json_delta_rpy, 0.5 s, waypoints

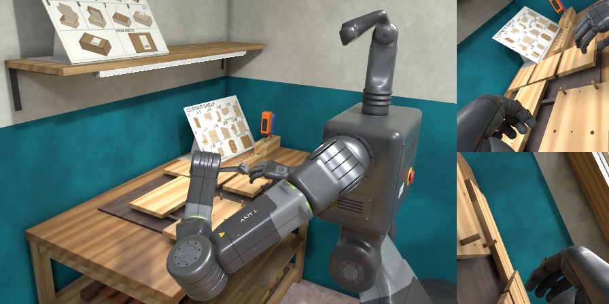R 416 -220 95, 72 -19 -67, 65 52 56, 34, tips 15 22 124, 21 71 126, 4 71 125, -12 72 122, -28 74 109. L 420 90 164, 16 -21 -97, -60 76 -26, 70, tips 15 -4 124, 21 -89 125, 4 -89 125, -13 -90 121, -28 -92 108. Base. Camera -202 961 689, 51 -79 -34, -84 -55 3

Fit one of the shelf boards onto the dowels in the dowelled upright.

{"right": {"position": {"x": -1.0, "y": -74.5, "z": -26.8}, "rotation": {"roll": 35.0, "pitch": -3.7, "yaw": -0.1}, "grip": 0.36, "thumb": {"thumb_x": -0.3, "thumb_y": 0.1, "thumb_z": 0.6}, "index": {"index_x": 0.0, "index_y": 0.2, "index_z": 0.0}, "middle": {"middle_x": 0.0, "middle_y": -0.6, "middle_z": 0.1}, "ring": {"ring_x": 0.0, "ring_y": 0.5, "ring_z": 0.0}, "little": {"little_x": 0.1, "little_y": 0.6, "little_z": 0.2}}, "left": {"position": {"x": -0.3, "y": -0.2, "z": -0.1}, "rotation": {"roll": 0.1, "pitch": 0.1, "yaw": 0.0}, "thumb": {"thumb_x": -0.1, "thumb_y": 0.2, "thumb_z": 0.9}, "index": {"index_x": 0.2, "index_y": 0.3, "index_z": 0.1}, "middle": {"middle_x": 0.0, "middle_y": -0.1, "middle_z": 0.0}, "ring": {"ring_x": 0.0, "ring_y": 0.2, "ring_z": 0.0}, "little": {"little_x": -0.1, "little_y": 0.5, "little_z": -0.2}}, "base": {"forward": -0.1, "left": 0.0, "turn_left": 0.0}}
